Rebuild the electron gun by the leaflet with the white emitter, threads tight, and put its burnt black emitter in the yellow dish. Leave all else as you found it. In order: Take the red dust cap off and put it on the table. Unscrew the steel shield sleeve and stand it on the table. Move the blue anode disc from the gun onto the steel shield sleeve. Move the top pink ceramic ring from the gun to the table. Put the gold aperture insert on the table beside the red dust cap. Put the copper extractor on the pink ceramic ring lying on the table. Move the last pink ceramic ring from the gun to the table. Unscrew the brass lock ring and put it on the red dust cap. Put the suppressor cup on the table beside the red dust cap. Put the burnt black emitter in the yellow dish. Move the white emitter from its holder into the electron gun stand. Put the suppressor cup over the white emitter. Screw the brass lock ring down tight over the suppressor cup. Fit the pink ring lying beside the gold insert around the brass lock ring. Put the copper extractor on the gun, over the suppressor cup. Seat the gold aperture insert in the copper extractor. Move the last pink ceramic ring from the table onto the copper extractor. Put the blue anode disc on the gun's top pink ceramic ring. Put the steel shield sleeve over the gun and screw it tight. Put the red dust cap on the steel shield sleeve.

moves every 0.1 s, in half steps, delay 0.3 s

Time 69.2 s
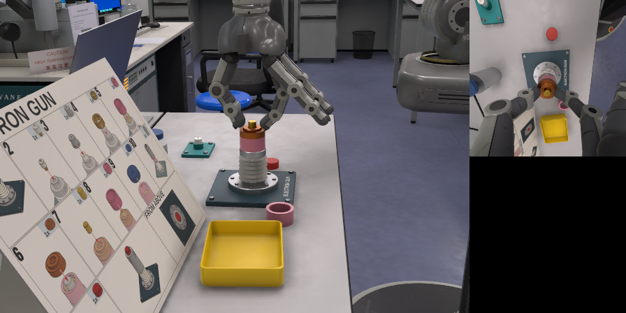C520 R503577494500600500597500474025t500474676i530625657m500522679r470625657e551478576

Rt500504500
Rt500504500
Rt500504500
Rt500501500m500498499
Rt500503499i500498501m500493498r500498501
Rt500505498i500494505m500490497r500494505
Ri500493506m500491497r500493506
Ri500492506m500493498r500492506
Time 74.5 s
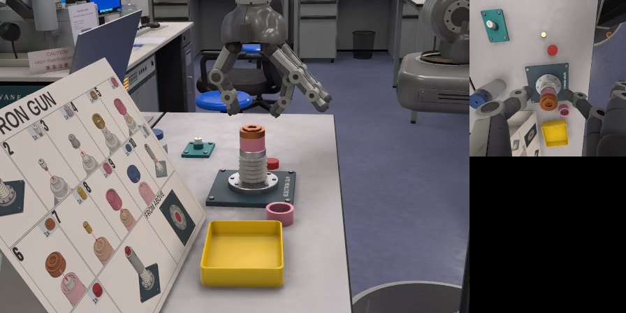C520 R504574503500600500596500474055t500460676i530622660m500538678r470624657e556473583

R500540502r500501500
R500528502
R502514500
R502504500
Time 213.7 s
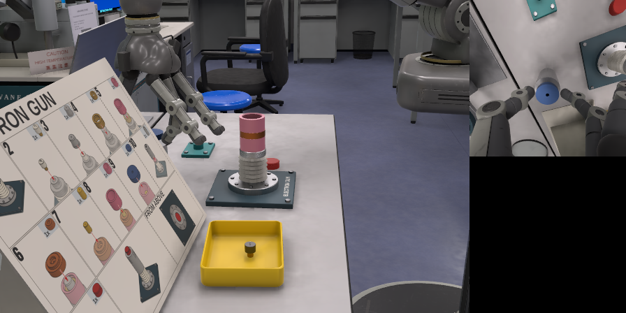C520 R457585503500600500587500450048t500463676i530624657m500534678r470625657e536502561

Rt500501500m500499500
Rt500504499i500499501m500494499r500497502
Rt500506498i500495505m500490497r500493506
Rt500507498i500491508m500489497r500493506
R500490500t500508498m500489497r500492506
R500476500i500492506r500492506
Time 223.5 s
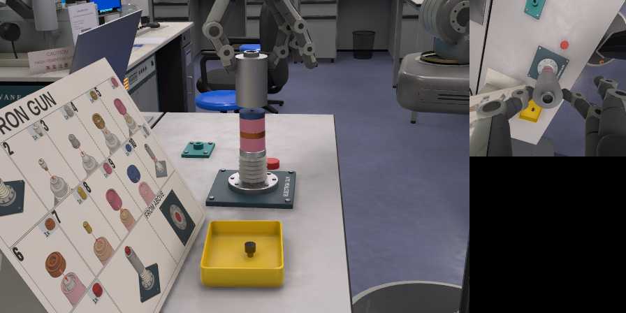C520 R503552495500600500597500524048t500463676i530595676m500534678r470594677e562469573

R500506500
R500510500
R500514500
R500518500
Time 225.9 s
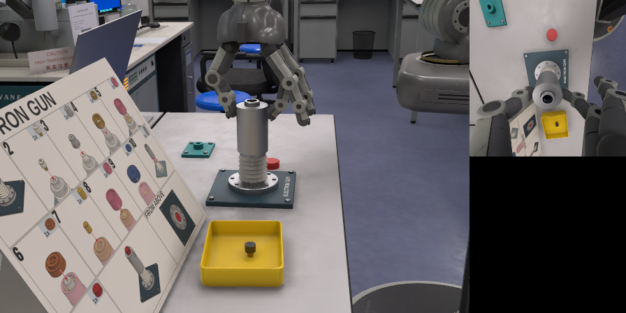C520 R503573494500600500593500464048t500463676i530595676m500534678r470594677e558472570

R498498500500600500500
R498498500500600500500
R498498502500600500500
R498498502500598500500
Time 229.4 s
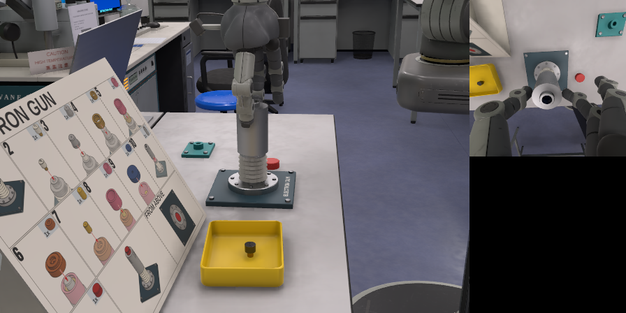C520 R503573495500600500513500599058t500458676i530599675m500539678r470598675e577467548

R500498500500396500500i500508493r500508493
R500498498500396500500i500504496
R500500500500396500500i500503497
R500500502500396500500i500503497r500505496
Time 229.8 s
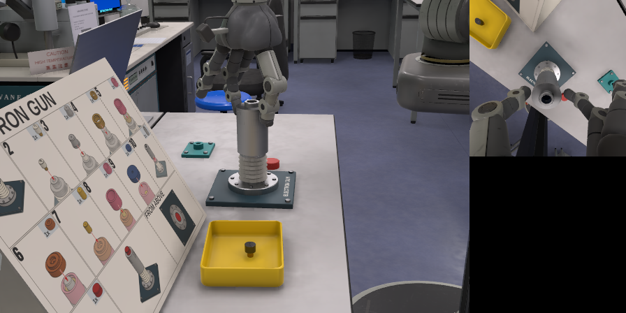C520 R503573495500600500437500577063t500455676i530622659m500542678r470620662e574467552

R500500500500398498500i500503497
R500500498500398498500i500503497r500504496
R500500498500396500500i500503497
R500500500500396500500i500503497
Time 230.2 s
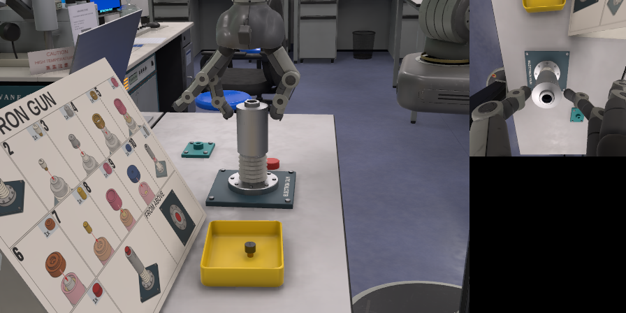C520 R503573495500600500400500508063t500455676i530620661m500542678r470622659e571467556

R502500500500396500500
R500500500500398500500i500503497e482506523
R500498500500402500500i500504497
R500498502500402500500
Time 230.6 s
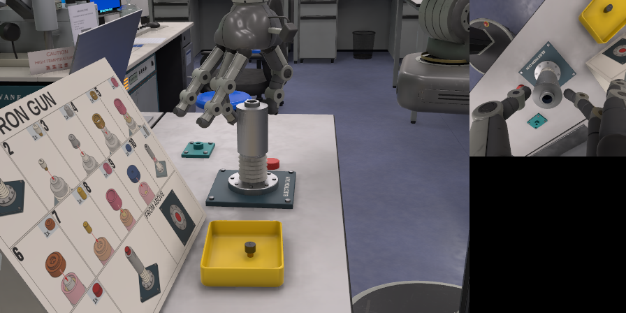C520 R503573495500600500426500433063t500455676i530618663m500542678r470625657e568468560

R502500500500400500500
R502500500500402500500i500505496
R500500500500402500500i500505496
R500500500500400500500i500504496
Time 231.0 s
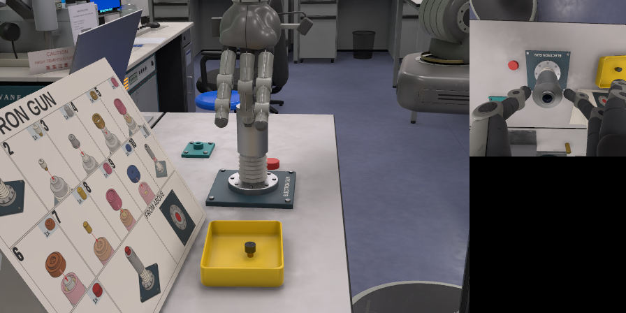C520 R503573494500600500494500400063t500455676i530619662m500542678r470625657e564469564

R500500502500402500500
R502500502500402500500i500503497
R502500500500400500500i500503497
R500500500502400500500
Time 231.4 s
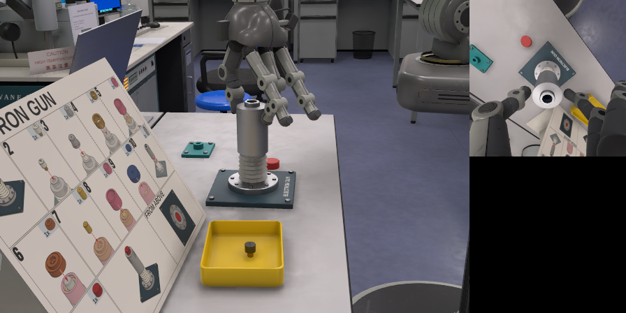C520 R503573494500600499566500424063t500455676i530622659m500542678r470625657e561471568

R498500502502402500500
R500500502500412500500
R502500502500448500500i500503497
hold
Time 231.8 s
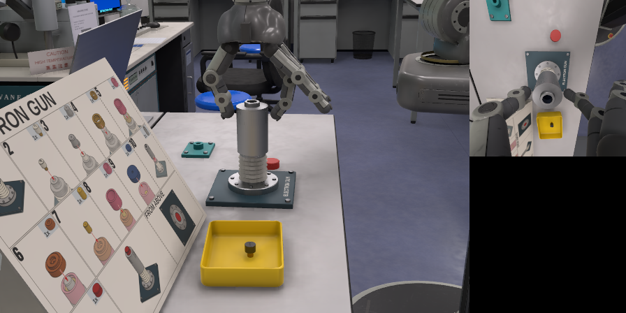C520 R503573495500600500600500492063t500455676i530621660m500542678r470625657e557473571

R500500498
Ri500503497
Rt500505500i500505495m500495500
hold
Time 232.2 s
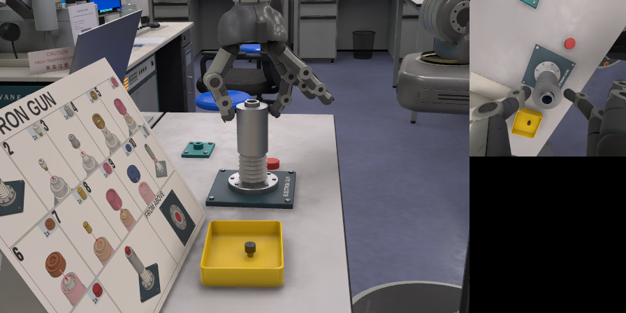C520 R503573495500600500597500525063t500455676i530620661m500542678r470625657e556474573

Rt500505500m500495500
Rt500505500m500495500
Rt500505500m500495500
Rt500505500m500495500
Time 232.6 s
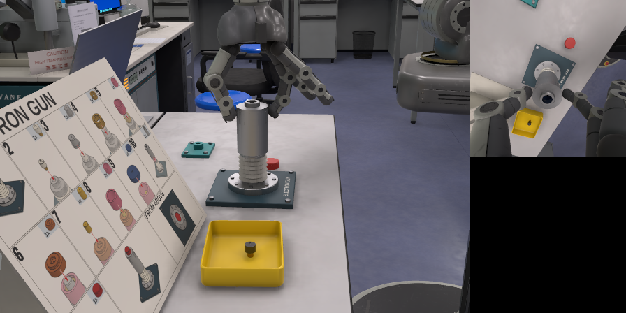C520 R503573495500600500597500524056t500459676i530619662m500538678r470625657e556474573

Rt500505499i500505496m500493498r500499501
Rt500512497i500502499m500482495r500494505
Rt500519494i500497502m500471490r500493506
Rt500520494i500492506m500470490r500492506
R500498500500510500500t500520494i500492506m500469490r500492506
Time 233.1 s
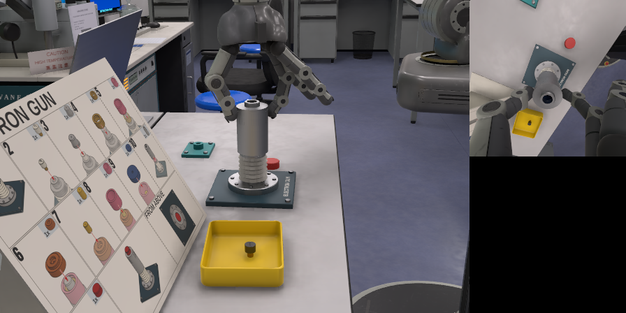C520 R503573495500600500597500524050t500462676i530620661m500535678r470624657e556474573

R500498500500546500500i500492506r500492506
R500498500500582500500i500492505r500492505
R500498500500598500500i500492505r500492505
R500498500500600500500i500492505r500492505
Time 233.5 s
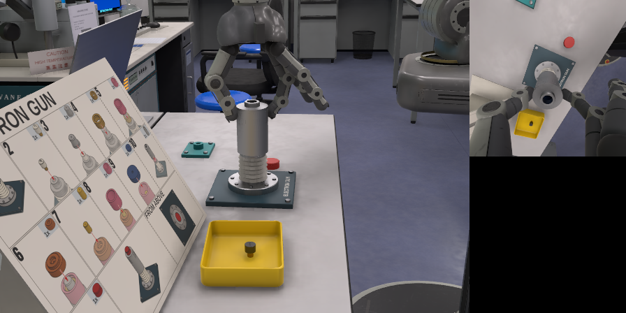C520 R503573495500600500599500516047t500463676i530613666m500534678r470615664e556474573

R500498500500600502500i500492504r500492505
R500498498500600502500i500494503r500492505
R500498500500598500500i500496502r500491504
R498498500500598500500i500495502
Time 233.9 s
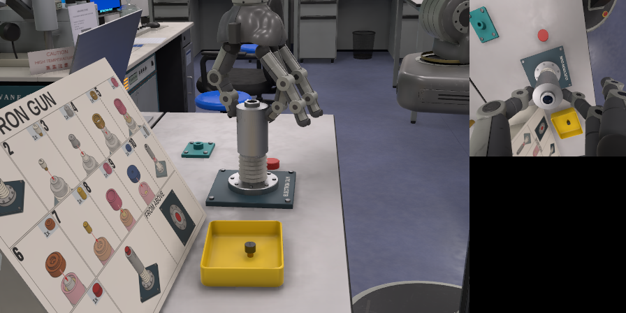C520 R503573495500600500583500445047t500463675i530604672m500534678r470605671e559472569

R498498500500600502500
R498498500500600502500
R498498500500598500500
R498498500500598500500
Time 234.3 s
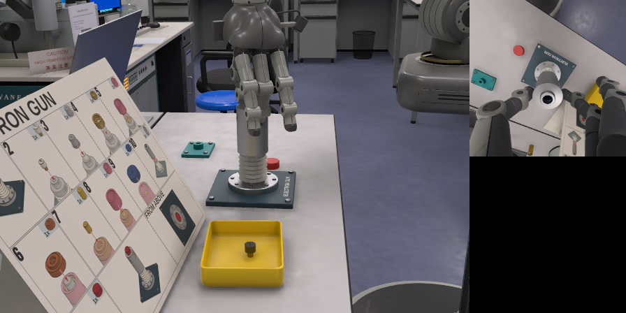C520 R503573494500600500521500402047t500463675i530597675m500534678r470595676e562470566

R498498502500600500500
R498498502500602500500
R498498502500602500500
R498498502500604500500
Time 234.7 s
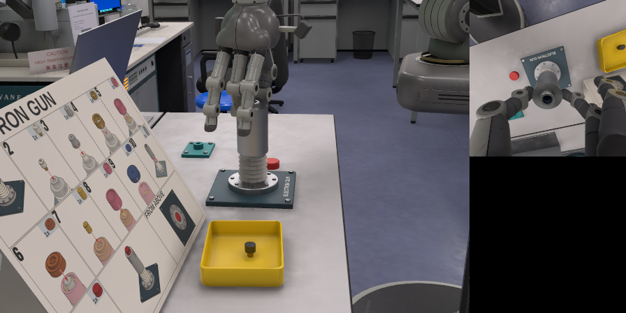C520 R503573494500600500447500415047t500463675i530595676m500534678r470595676e566469562

R498498502500604500500
R500498502500604500500
R500498502502604500500
R500498502502604500500
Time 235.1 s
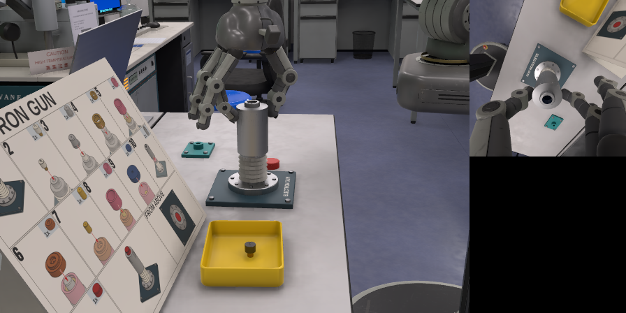C520 R503573494500600500402500480047t500463675i530595676m500533678r470595676e569468558

R500498502500604500500
R500498502500604500500
R502498502500604500500
R502498502500604500500
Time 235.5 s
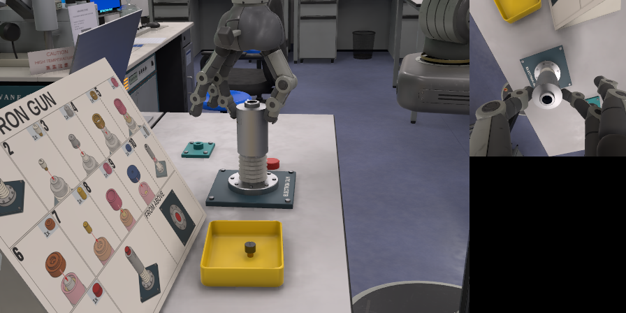C520 R503573495500600500418500557047t500463675i530595676m500533678r470595676e572467554

R502498502500604500500
R502498502500604500500
R502498500500604500500
R502498500500590500500
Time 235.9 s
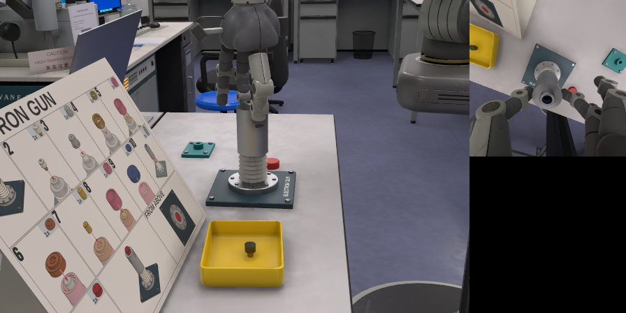C520 R503574495500600500484500599047t500463675i530595676m500533678r470595676e575467551

R500498500500550500500
hold
hold
hold
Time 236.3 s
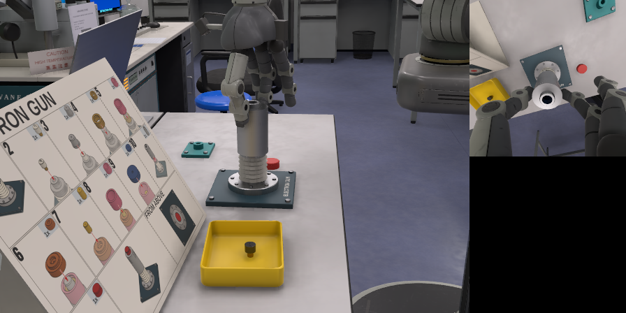C520 R503574495500600500552500585047t500463675i530595676m500533678r470595676e578467547

hold
hold
R500496500
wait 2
R500496500500502502500t500513497m500480494
Rt500503499m500495499
R500496502500500500500t500499500m500501500
R500496502500492500500t500498500m500502500
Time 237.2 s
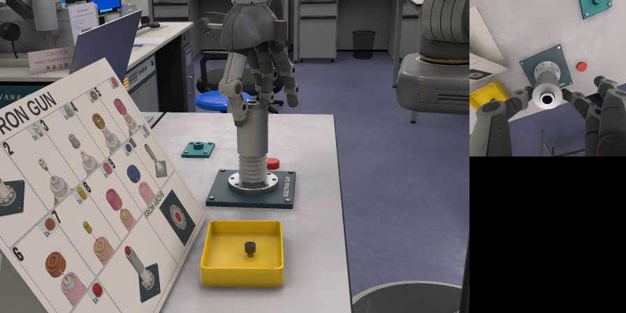C520 R503574495500600500554500584047t500463675i530595676m500534678r470595676e578467546

R500498502500454500500t500497500m500503500
R502500502500414500500t500495500i500504498m500505500r500504498
R500500500500398500500t500494500i500515492m500506500r500516491
R500500500500396500500t500495500i500517491m500504500r500520489
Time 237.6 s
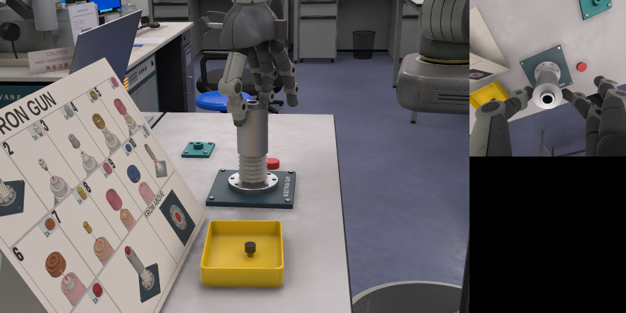C520 R503573495500600500553500585052t500461676i530595676m500536678r470595676e579467547

R500500500500396500500t500498500i500516490r500516490
R500500500500396498500i500515489r500515490
R500498500500396498500i500512490
R500500500500396500500i500509493r500508494
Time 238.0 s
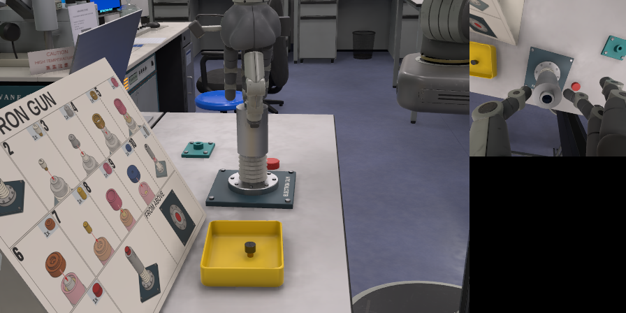C520 R503573495499600500483500598062t500456676i530607670m500541678r470608669e576467550

R500500500498396500500i500505496
R500500500500396500500
R500500500500398500500r500501499
R500500500500398498500
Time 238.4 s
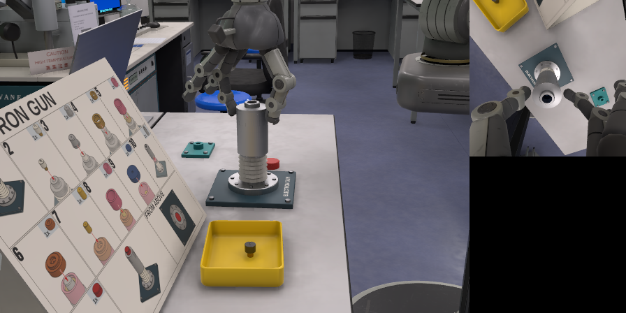C520 R503573495500600500417499555063t500455676i530622659m500542678r470623659e573467554

R500500500500396498500
R500500500500396500500e480504523
R500498500500398500500r500502498
R500498500500400500500
